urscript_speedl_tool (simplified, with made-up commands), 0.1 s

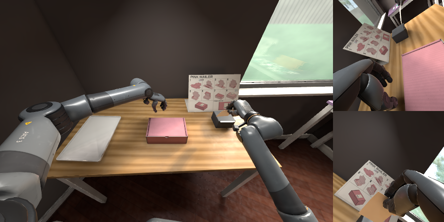R 352 404 471, 0 77 64, -1 -64 77, 0, tips 17 41 122, 24 53 124, 6 54 124, -13 50 120. L -47 472 560, -2 100 6, -88 1 -47, 35, tips 17 -21 124, 26 -73 125, 6 -73 125, -15 -73 121. Base. Head 6 41. Camera 1427, 0 66 75, 100 0 0

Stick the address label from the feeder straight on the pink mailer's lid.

right: speedl(in_tool([0.258, 0.030, -0.052, 0.00, 0.00, 0.00]), a=5)
right: rq_move(255)
right: set_thumb([0.000, 0.000, 0.000])
right: set_index([0.000, 0.000, 0.000])
right: set_middle([0.000, 0.000, 0.000])
right: set_ring([0.000, 0.000, 0.000])
left: speedl(in_tool([0.000, 0.000, 0.000, 0.00, 0.00, 0.00]), a=5)
left: rq_move(164)
left: set_thumb([0.000, 0.000, 0.000])
left: set_index([0.000, 0.000, 0.000])
left: set_middle([0.000, 0.000, 0.000])
left: set_ring([0.000, 0.000, 0.000])
set_base([0.000, 0.000, 0.00])
set_head([0.00, 0.00])
